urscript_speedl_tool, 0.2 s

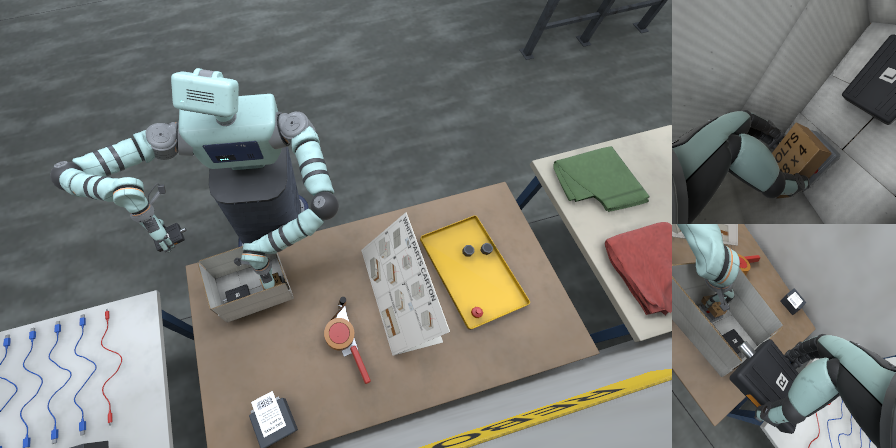R -559 1129 499, -8 99 15, 44 17 -88, 56, tips 13 6 105, 18 74 105, 3 75 105. L -270 1409 437, 4 95 31, -34 -28 90, 38, tips 13 -12 104, 17 -63 105, 4 -63 105. Base. Camera 1480, -2 90 43, 100 2 0

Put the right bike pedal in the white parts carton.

speedl(in_tool([0.000, 0.000, 0.000, 0.00, 0.00, 0.00]), a=5) # right
rq_move(124) # right
set_thumb([0.000, 0.000, 0.000]) # right
set_index([0.000, 0.000, 0.000]) # right
set_middle([0.000, 0.000, 0.000]) # right
speedl(in_tool([0.009, -0.020, 0.075, 0.00, 0.00, 0.00]), a=5) # left
rq_move(180) # left
set_thumb([0.000, 0.000, 0.000]) # left
set_index([0.000, 0.000, 0.000]) # left
set_middle([0.000, 0.000, 0.000]) # left
set_base([0.000, 0.000, 0.00])
